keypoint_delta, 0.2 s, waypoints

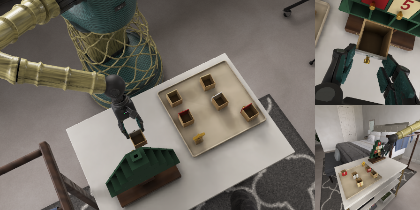R -181 1323 493, 21 90 -39, -89 0 -46, 53. Base. Camera 1491, -6 91 41, 100 6 0

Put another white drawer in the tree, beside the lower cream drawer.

R428491445497501500506501503 B500500500
